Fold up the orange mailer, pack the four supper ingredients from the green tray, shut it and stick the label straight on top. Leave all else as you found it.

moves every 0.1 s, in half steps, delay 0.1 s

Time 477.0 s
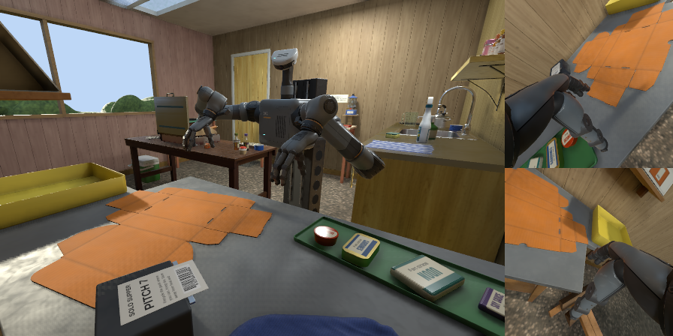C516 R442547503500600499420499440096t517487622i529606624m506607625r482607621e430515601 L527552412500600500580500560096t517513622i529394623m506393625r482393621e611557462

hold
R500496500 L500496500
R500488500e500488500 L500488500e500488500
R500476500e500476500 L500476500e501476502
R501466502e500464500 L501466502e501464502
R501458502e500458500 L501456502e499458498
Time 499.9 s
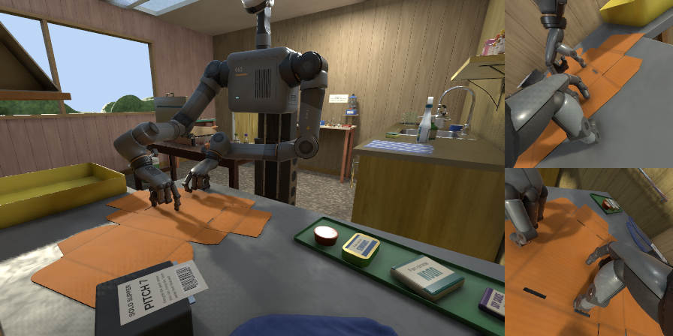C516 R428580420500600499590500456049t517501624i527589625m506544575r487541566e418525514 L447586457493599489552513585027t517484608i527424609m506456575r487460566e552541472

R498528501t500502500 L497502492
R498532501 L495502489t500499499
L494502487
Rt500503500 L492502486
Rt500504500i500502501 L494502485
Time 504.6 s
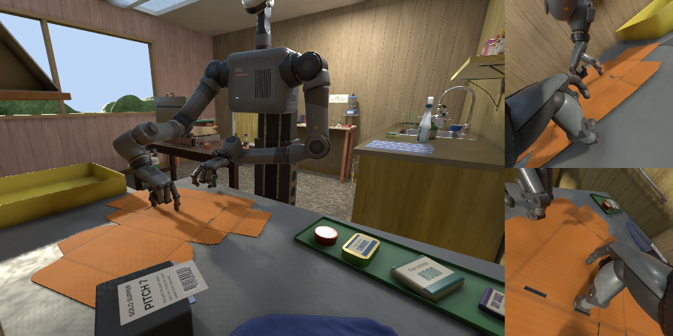C516 R427580420500600499590500456048t517503623i528590625m506544575r487541566e418525514 L456582453480592468548538579027t517483608i527424609m506456575r487460566e564540467

L525512470
L513504466
L504498468503504498500
L501490467505508497500
L499476464508512494500
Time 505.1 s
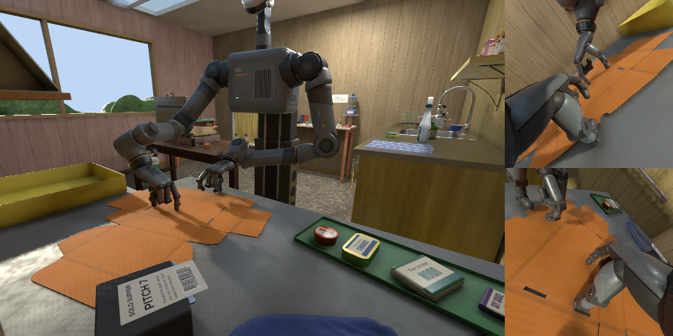C516 R427580420500600499590500456048t517502624i528590625m506544575r487541566e418525514 L460582447480593469550537579027t517483608i527424609m506456575r487460566e569538464

L495466459513516491500e511486460
L491466453515520487500
L488470445514524488500
L486478439511524492500
L487488433508524494500
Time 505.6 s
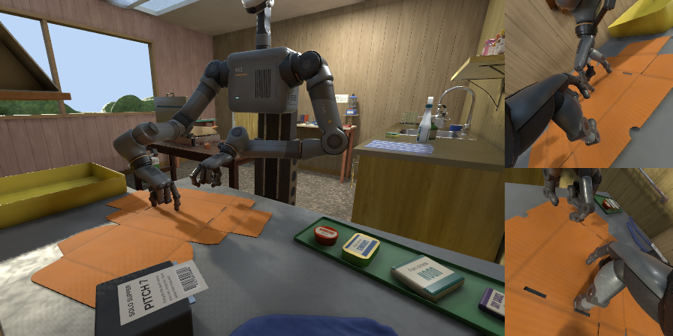C516 R427580420500600499590500456048t517502624i528590625m506544575r487541566e418524514 L459573435485598484567522571027t517483608i527424609m506456575r487460566e572533451

L490502434504524495500
Ri500501501 L492514437502524499500
L493526446500526500500e515468455
Rt500508500 L497528458498528501500e517468458
L511508492500530500500e530466466
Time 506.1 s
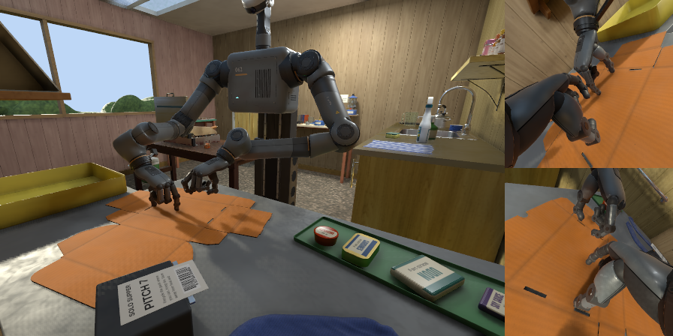C516 R427580420500600499590500456048t517502624i527590626m506544575r487541566e418524514 L457575421484598488581520555027t517483608i527424609m506456575r487460566e574527440

L525486521502528499500e539462472
Ri500501500 L519484521502518499500e527474483
hold
hold
hold
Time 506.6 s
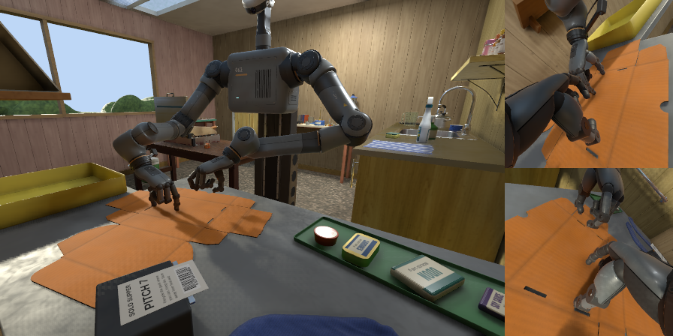C516 R427580420500600499590499456048t517502623i527590625m506544575r487541566e418525514 L461573424482598491589520541027t517483608i527424609m506456575r487460566e580520434

hold
Ri500501499
L497506492
hold
Rt500509501 L495506493
hold
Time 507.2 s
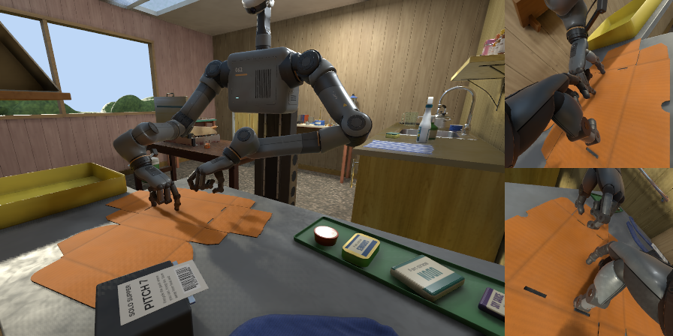C516 R427580420500600499590500456048t517502623i528590624m506544575r487541566e418525514 L461573424483598491589519542027t517483608i527424609m506456575r487460566e580520434

Ri500500501
hold
Rt500510501 L493504505502492499500
L487502519503482498500
L482502533503472498500
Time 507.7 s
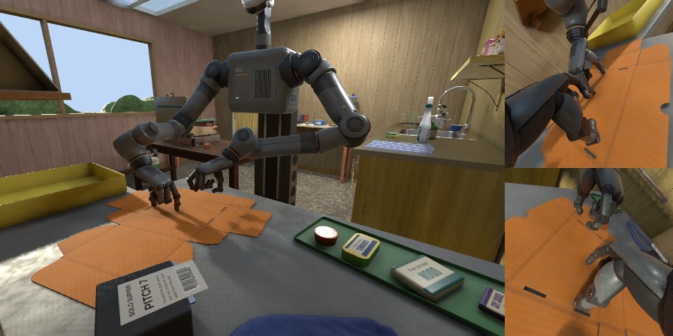C516 R427580420500600499590500456048t517502624i528590625m506544575r487541566e418525514 L461574425483598491587519545027t517483608i527424609m506456575r487460566e580521435

L481502538505466497500
L479504539505464497500
L477504541504464495500
L478506542504464495500e444536549
L476508546505466497500
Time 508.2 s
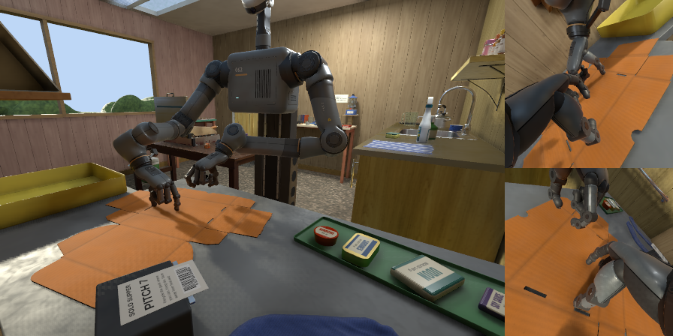C516 R427580420500600499590500456048t517503624i528590625m506544575r487541566e418525514 L456574438489599490569515571027t517483608i527424609m506456575r487460566e569533448

Ri500499501 L471516552505470497500
L467528560502472496500
Rt499509500 L466540559502482496500
L467548550
L478546531
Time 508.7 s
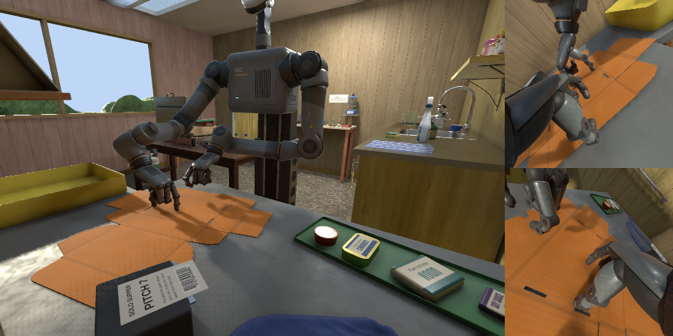C516 R427580420500600499590500456048t517503624i528590625m506544575r487541566e418525514 L448580454494599490552512585027t517483608i527424609m506456575r487460566e554540463

Ri500499500 L490540510501500502500
L498526497
L498512494e500498493
Ri500499500 L498506494502500499500t500501500
hold
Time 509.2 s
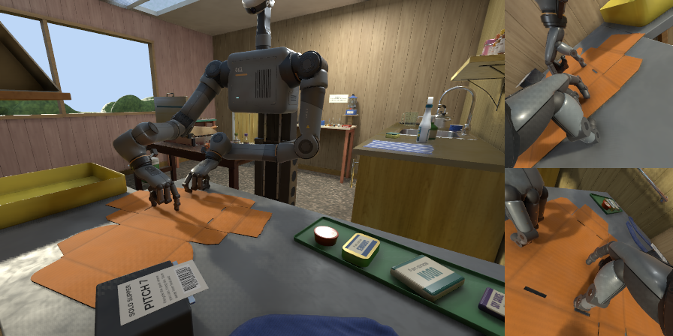C516 R427580420500600499590500456048t517502623i528590625m506544575r487541566e418525514 L447586457493599490551513585026t517483607i527424609m506456575r487460566e551540465

hold
L496506491
Rt500510500 L495504486
L494504485t501501501
L493504483
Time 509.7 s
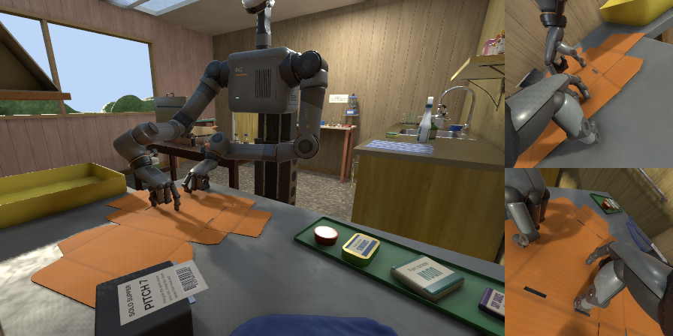C516 R427580420500600499590500456048t517502623i528590625m506544575r487541566e418525514 L446586456493599490551512585027t517484607i527424609m506456575r487460566e551540465

L494506485
L494506485
Rt500511501 L495506486
L497506490t500499500
Ri500498501
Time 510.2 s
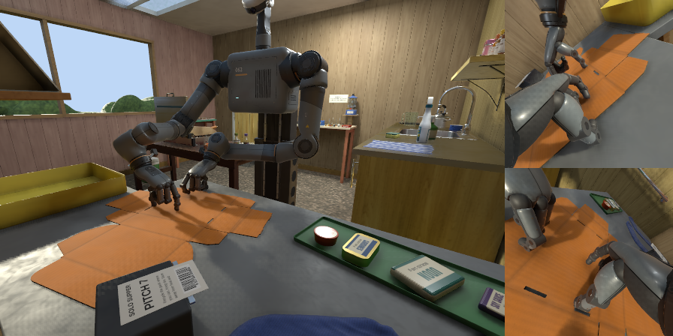C516 R427580420500600499590500456048t517502623i528590625m506544575r487541566e418525514 L445586454493599490551512585028t518484608i527424609m506456575r487460566e550540464

Lt499499500
hold
L496506488
L494506485t499499500
R500538500 L496504483
hold
L497500485
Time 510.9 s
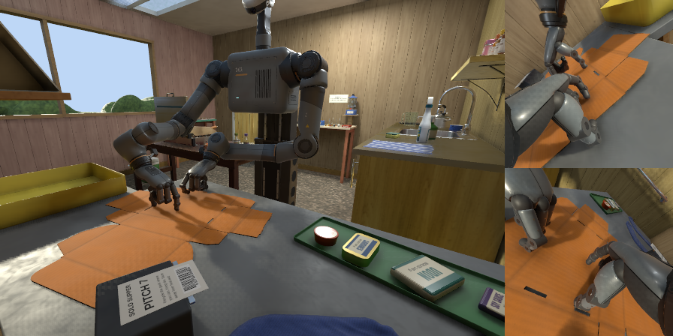C516 R427580420500600499590500456048t517503623i528590625m506544575r487541566e418525514 L445586454493599490551512585029t518485609i527424609m506456575r487460566e550540464

L497496485t498497499
Ri500497500 L497490485
L497486485t498496498
L496480483498500501500
L496476481495500503500t498495497
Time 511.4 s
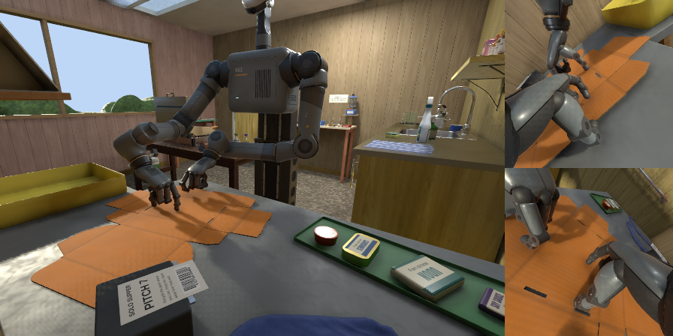C516 R427580420500600499590500456048t517503623i528590625m506544575r487541566e418525514 L445583454493599490551512585029t518486609i527424609m506456575r487460566e550540464

L494472477491500504500
L493470476489500505500t497494497
L493472473486500508500
Rt501511501 L492476471484500509500t497495497e502496479
L491478467483500510500
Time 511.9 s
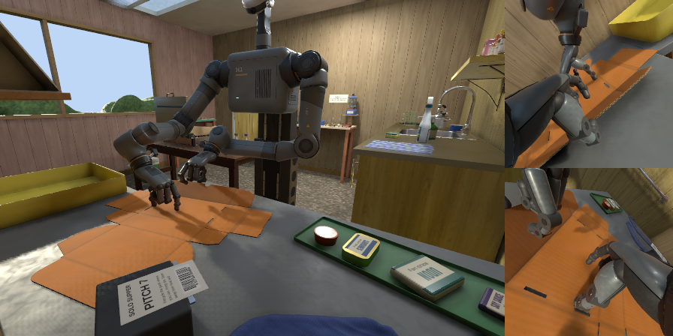C516 R427580420499600499590500456048t517503623i528590625m506544575r487541566e418525514 L444575451487597480550524583027t518484608i527424609m506456575r487460566e550540463

L490480465483500510500
L493488473487500506500
Ri500497501 L496498481t498499499
L497502485498500501500t498500500
hold
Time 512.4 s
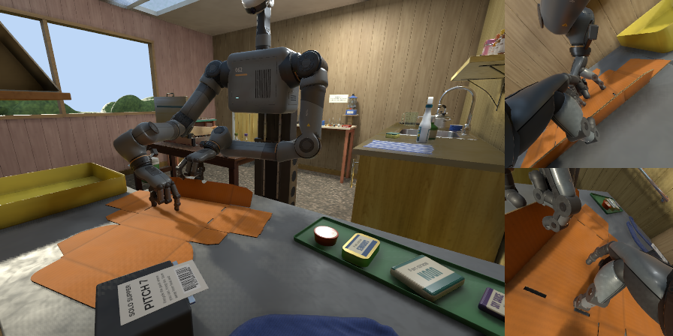C516 R427580420499600499590500456048t517503624i528590625m506544575r487541566e418525514 L443571447481594470548535580024t517481606i527424609m506456575r487460566e551539459

Ri500496501 L497504490t499501500
L503512505t499501500
L514520527t499501501
Rt500511500 L525530531500500500500
Rt500510500i500497500 L531538520498500501500t500501500
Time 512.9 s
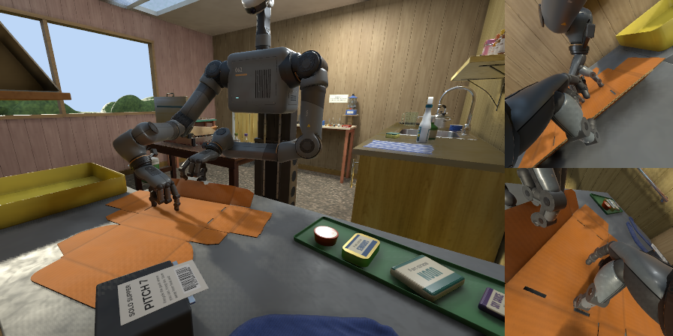C516 R427580420500600499590500456048t517502624i527590625m506544575r487541566e418525514 L445573452481593469548536580026t516482607i527424609m506456575r487460566e552539461

R500536500 L536542506t501501500
L541542495e539494489
L541532485500500500500
L535522477
L526514471
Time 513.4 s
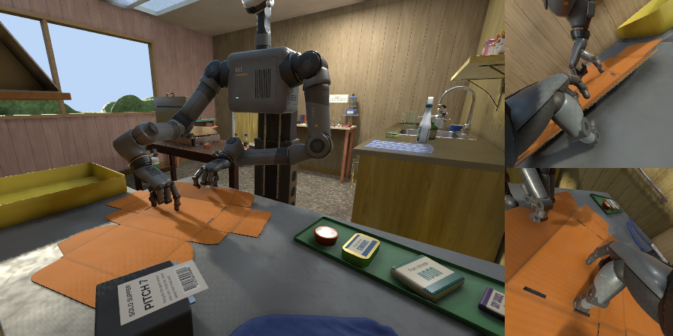C516 R428580420500600499590500456048t517502623i527590625m506544575r487541566e418524514 L456582452480593468548538579027t517483607i527424609m506456575r487460566e561539460

L516506467
L508500467502504499500
L502494469503508498500
Rt500511501 L497482465508512494500
L494468460513516491500
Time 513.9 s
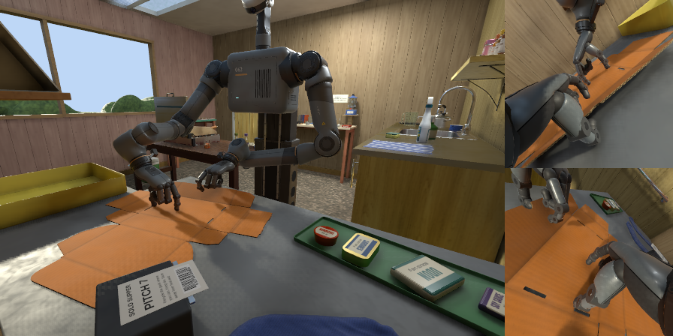C516 R428580420500600499590500456048t517502623i527590625m506544575r487541566e418524514 L460582445480593470551536578027t517483607i527424609m506456575r487460566e568536456

L494464453515520490500e513478449
L491466445514522488500e510472441
Rt500511500 L489474436512524489500e507468441
Rt500511500 L489484429509524491500e508464443
L492498427505524494500t496499500e511464446
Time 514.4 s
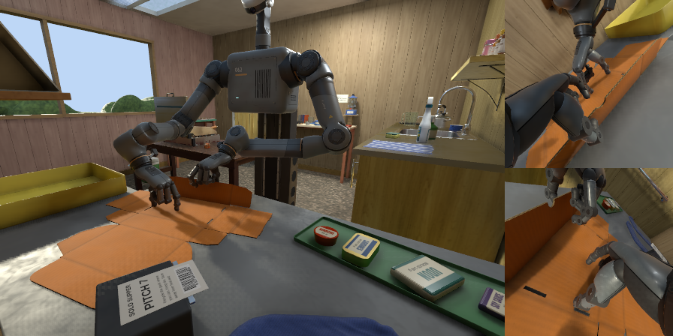C516 R427580420499600499590500456048t518503624i528591625m506544575r487541566e418524514 L458573434485598485568521570028t520484608i527424609m506456575r487460566e571530444

R501536504 L493510429502524499500e515464452
Rt498510500 L494524436498526501500t495498499
L495532445498528501500
Ri500495501 L509518474500530500500
L524492510502530499500
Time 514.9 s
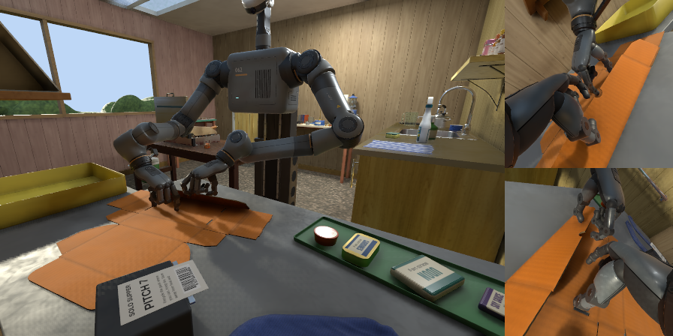C516 R427580420499600499589500455048t518503623i528591625m506544575r487541566e418525514 L457576420483598490583520552027t518483607i527424609m506456575r487460566e574522432

Rt497510501i499494501 L523488518502522499500t497499500
L510496507502510499500
Lt499500501
hold
hold
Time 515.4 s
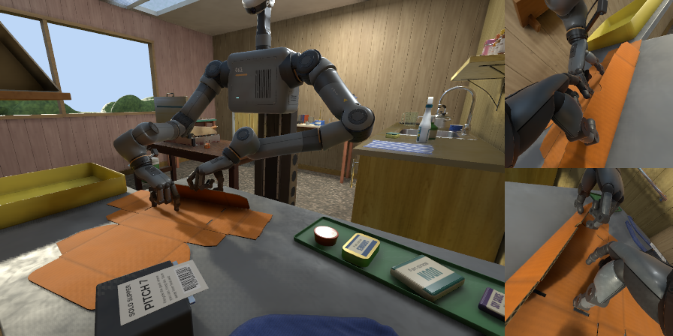C516 R428580419500600499589500455048t518503624i528590625m506544575r487541566e418525514 L461573423482598493589519542026t516482607i527424609m506456575r487460566e579516428

Lt500501501e503516518
Rt497510500 L496506491e506538547
L496506491500500500500t500501500e507552569
Rt496510500 L497504490t500501500e502556579
Le497554586
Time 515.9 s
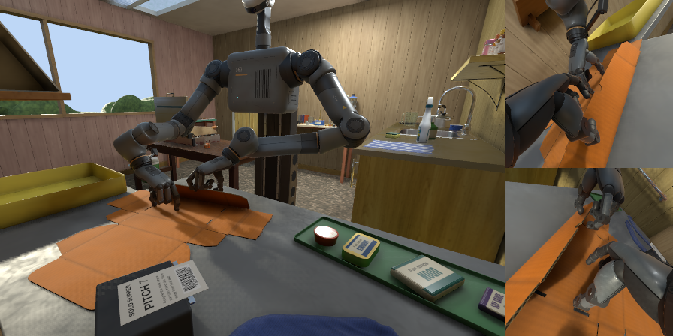C516 R428580419500600499589500455048t518503624i528590625m506544575r487541566e418525514 L461573424482598493589519541027t517484608i527424609m506456575r487460566e580525441

L499504491499498498500e491550587
L500504490e483546590
Ri499494500 L499504488t499499500e476542593
L499504488e468536596
Lt499499500e461528594
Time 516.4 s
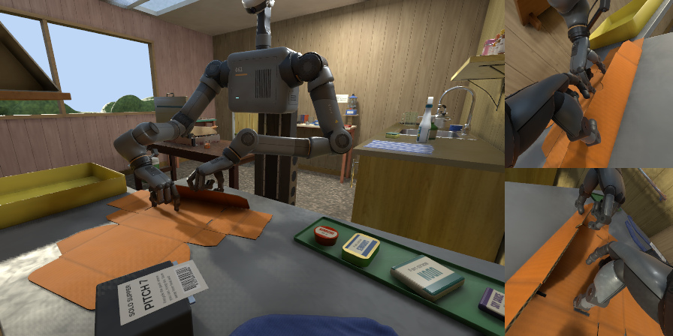C516 R428580420500600499589500455048t517503624i528590625m506544575r487541566e418525514 L461573424483598493589519541027t518484608i527424609m506456575r487460566e577535461

Rt496510500 L499506491e469518566
L497506492499500498500
hold
Rt496509500
hold
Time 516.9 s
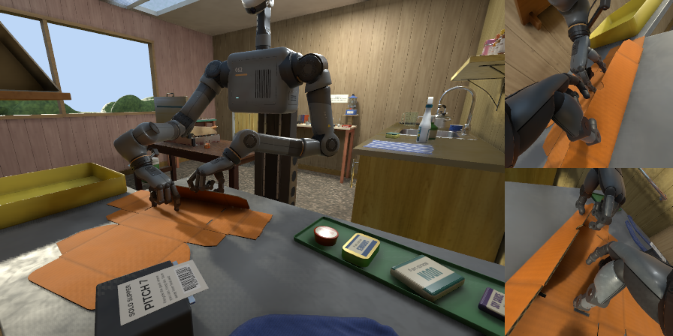C516 R428580419500600499589500455048t517502624i528590625m506544575r487541566e418525514 L461573423483598493589519541027t518483608i527424609m506456575r487460566e570540474

L498502497500502500500t498500500
L510500510500514503500
R498538504t495510500 L524498527498526504500
Ri499494501 L543506533498526504500
L556514531499520506500
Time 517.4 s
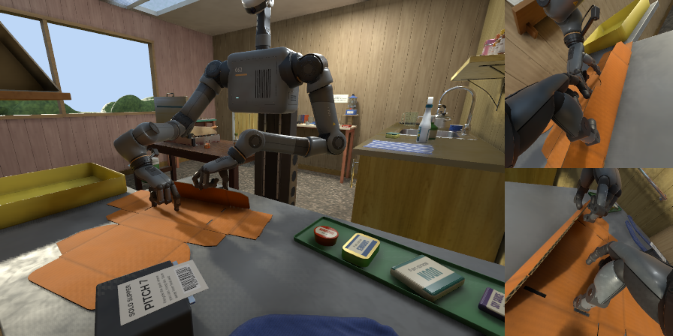C516 R428580419500600499589500455048t517502623i528590625m506544575r487541566e418525514 L465573428480598493593521530027t517483608i527424609m506456575r487460566e576538473

L569522517500514507500
Rt498509500 L573526500500510507500
L566520485500506510500t501500500
Rt500506500 L550508474498504511500
Rt501505501i500496501 L515494460500508507500
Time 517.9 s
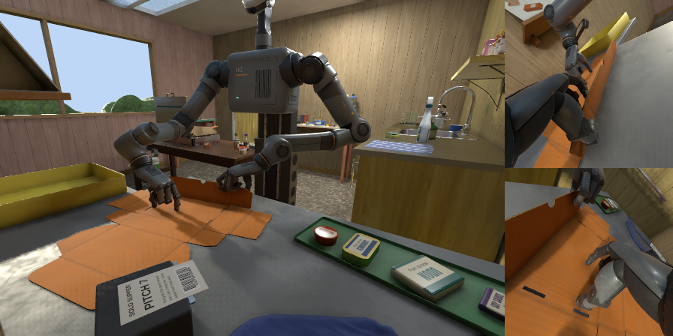C516 R428580419500600499590500456043t513507623i527589625m506544575r487541566e418525514 L484577429472596494593529521027t517483608i527424609m506456575r487460566e598526473

Rt502504501 L481482449501516502500
Rt503503501 L459480453502520499500
Rt503502501 L450482464502520499500
Rt504501500i500498500 L443484482500520500500
L439488497500522500500
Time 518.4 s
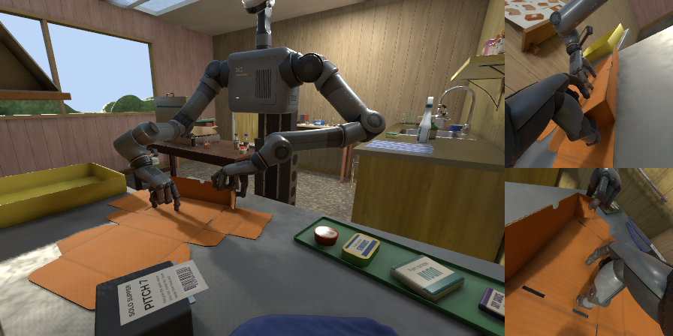C516 R428579419500600498590500456042t514507623i527588626m506544575r487541566e418525514 L478572419469595498595531507027t518484608i527424609m506456575r487460566e599519452

Rt504500500 L440492508500520500500e455506454
Rt505499501i500499500 L447496518502518499500e458510471
L454502528502516499500e464510481
Rt506498501 L462508532500516500500e470510485
L469512536500514500500
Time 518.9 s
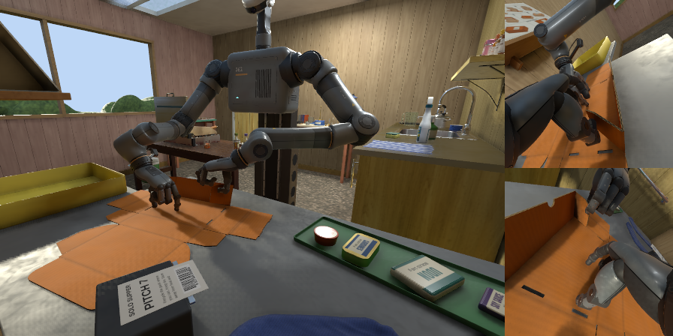C516 R428580419499600498590500457043t515507623i527588625m506544575r487541566e418524513 L464570425469595503595531489027t517484608i527424609m506456575r487460566e586521440

Rt506498501i500500501 L473514539502514499500t500500499
Rt507497501 L481518538502514499500
Ri500501500 L488516535500512500500
Rt507496500 L495496511499508498500
Rt508495500i500502500 L500472483501502494500
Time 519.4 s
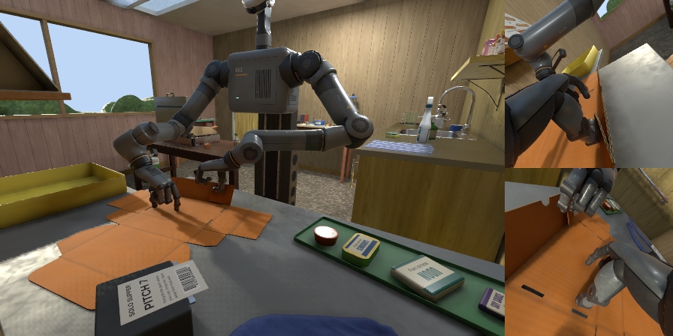C516 R428579419499600498590500457042t515507624i527588625m506544575r487541566e418524513 L460573435470595506593530479027t517483607i527424609m506456575r487460566e583523439

L506454454501498492500
Rt508494500 L513448435499496491500t501500500
Ri500503500 L523466418499494491500
L529490406500490490500
L533506401500488490500
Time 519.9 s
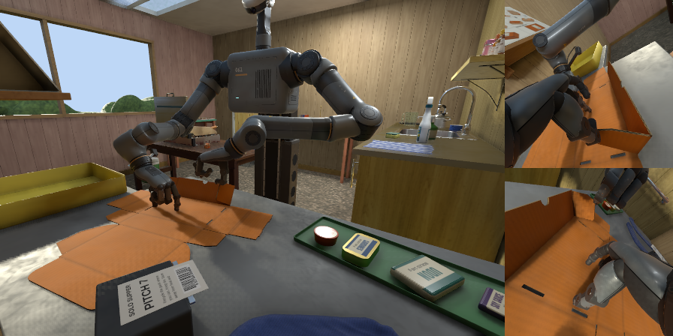C516 R428580419499600499590500457046t520504624i527589625m506544575r487541566e418524513 L465562420477597504596524482027t518483607i527424609m506456575r487460566e585515431

Rt503496499i500503500 L534512402499488491500
Rt502496499 L530518400499488491500
Rt501496499i500503500 L524530402500488493500
Ri500503500 L514544406500490493500
Rt500497500 L506558412500492493500
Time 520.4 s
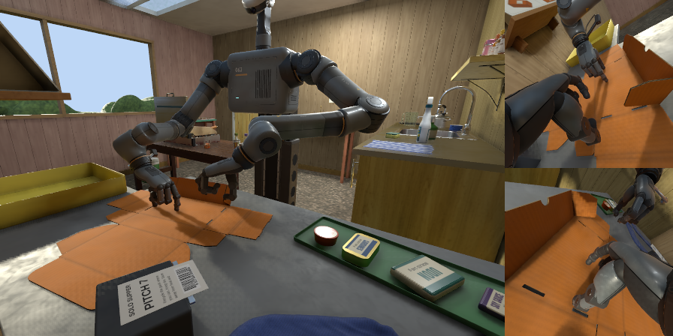C516 R428580419500600499590499457047t520503623i527589625m506544575r487541566e418524513 L474566394483599502598517493027t518483607i527424609m506456575r487460566e586508426

Rt500498501 L500568421500492493500
Rt499498501i500504500 L499574432500492493500
Rt499499501 L497568458
L497556482
Rt498499500 L497544495
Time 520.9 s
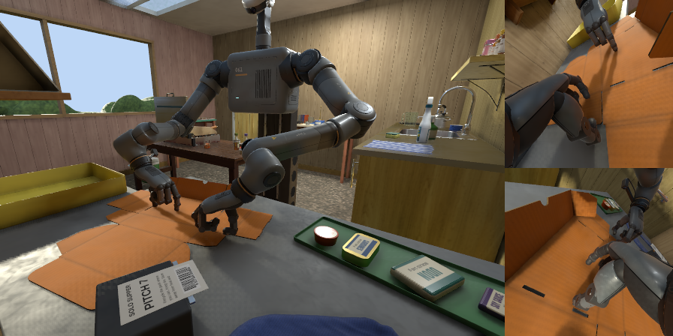C516 R428580419500600499590500456046t519504623i527589625m506544575r487541566e418525513 L476582378488599501599512499027t518483607i527424609m506456575r487460566e575512423

L498534497t499500500
Rt498498500 L497534500t498501501
Rt498498500
Ri501504500 Lt497503502
R496538505t498498500 L494532499
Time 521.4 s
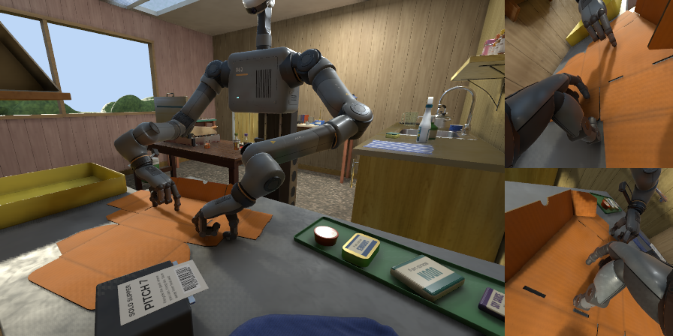C516 R428580419499600498590500455046t518504623i527589625m506544575r487541566e418525513 L476584377489599500599511499025t519481606i527424609m506456575r487460566e573513423

Rt497498500i500505500 L494530499t497504502
L499514498
R495540503 L502500496t496504502
R496540505 L507496493
R496540505 L509500491
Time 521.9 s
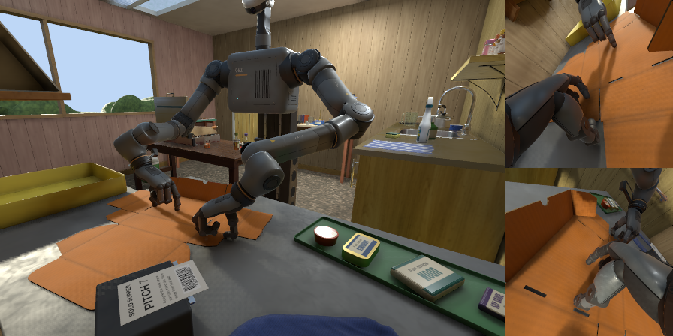C516 R428580420499600499590500455046t518505623i528591625m506544575r487541566e418525514 L476583378489599500599511499028t516485608i527424609m506456575r487460566e574513423

Rt497497500 L504510492t501499500
R498540504 L499520496t502498499
Rt496496500 L498518497
Lt502499500
hold
